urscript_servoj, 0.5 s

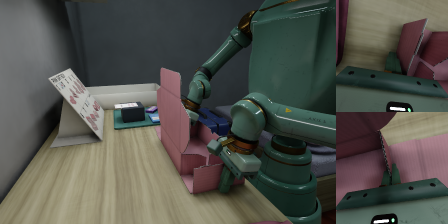R joints 39 31 -70 107 45 -94 97, 449 -122 18, 47 1 -88, 1 -100 -1, 2. L joints 23 36 -38 106 70 -102 73, 426 212 16, 18 -12 -98, 1 -99 13, 0. Torso joints 371. Base. Camera 672 586 355, -25 -92 -30, -97 26 -1
servoj([0.6866, 0.5461, -1.2184, 1.8607, 0.7792, -1.6433, 1.6932]) # right
rq_move(249) # right
servoj([0.4062, 0.6257, -0.6598, 1.8539, 1.2144, -1.7741, 1.2780]) # left
rq_move(255) # left
set_torso([0.371])
set_base([0.000, 0.000, 0.0000])

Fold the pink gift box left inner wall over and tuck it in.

servoj([0.6809, 0.5483, -1.2241, 1.8479, 0.7624, -1.6154, 1.6870]) # right
rq_move(255) # right
servoj([0.3915, 0.6584, -0.5953, 1.8914, 1.3316, -1.6992, 1.2278]) # left
